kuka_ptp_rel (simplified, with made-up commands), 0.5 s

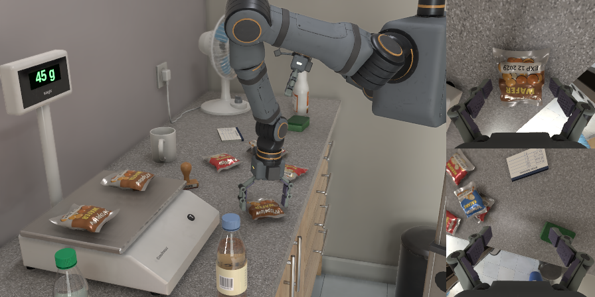R joints 46 11 74 29 -109 150, 636 -227 166, 17 31 -94, 59 -79 -15, 106. L joints -52 133 134 55 -33 -122, 316 296 19, 7 4 -100, -50 -86 -7, 106. Torso joints 881. Camera -450 1241 659, 65 -67 -36, -72 -69 -2

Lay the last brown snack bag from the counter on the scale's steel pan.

L: PTP_REL {A1 -0.08, A2 0.37, A3 -0.17, A4 0.29, A5 0.34, A6 -0.01}
L: GRIP(62.0)
